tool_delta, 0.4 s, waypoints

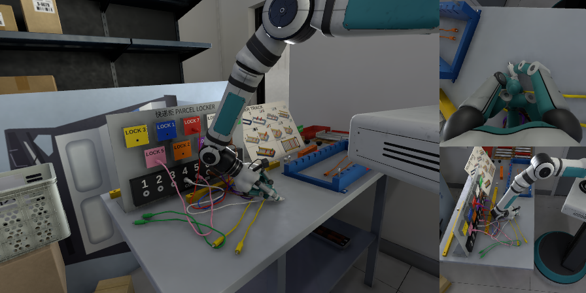R 151 365 675, 75 66 2, -66 75 -2, 24, tips 0 16 121, 15 -5 147, -15 -21 76, 12 -15 98, -16 -5 147. Base. Camera 386, -2 27 96, 100 7 0

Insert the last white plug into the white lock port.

R500505510500500500507t500511482i500500500m502502516r501498496l499500500 B500500500
